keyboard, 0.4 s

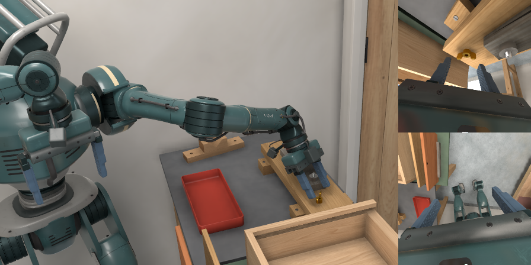R -280 455 709, 0 100 0, -82 0 -57, 110. L 237 774 1064, 35 86 -38, 73 0 68, 56. Base. Camera 882, -5 47 88, 99 11 0

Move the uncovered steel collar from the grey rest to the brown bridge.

L> d1 r6 s1 i16 j15
